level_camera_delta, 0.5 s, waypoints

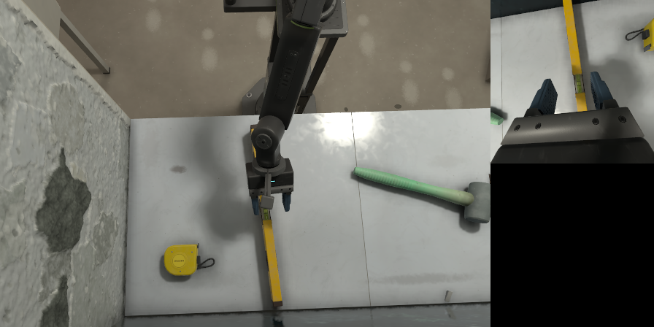R 66 833 81, 8 73 -68, -99 0 -12, 58. Camera 943, 1 98 20, 100 -1 0

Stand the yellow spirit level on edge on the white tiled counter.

R493561482504500501500
